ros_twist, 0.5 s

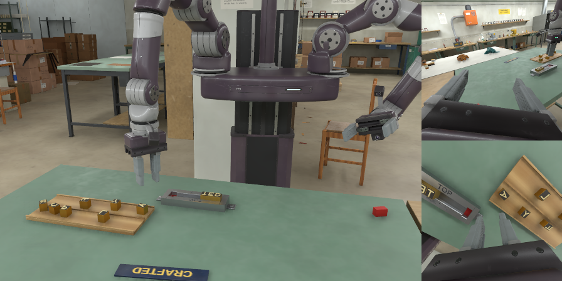R 412 -323 932, 0 0 -100, 62 -79 0, 32. L 304 245 1033, 82 -56 -7, -56 -77 -31, 94. Base. Camera 1263 -90 1312, -95 -8 -31, -8 100 0

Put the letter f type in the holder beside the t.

right_twist: {linear: {x: 0.043, y: -0.212, z: -0.008}, angular: {x: 0.27, y: -0.67, z: -1.01}}
right_gripper: {position: 0.032}
left_twist: {linear: {x: 0.000, y: -0.001, z: 0.000}, angular: {x: 0.00, y: 0.00, z: 0.00}}
left_gripper: {position: 0.094}
cmd_vel: {linear: {x: 0.000, y: 0.000}, angular: {z: 0.000}}
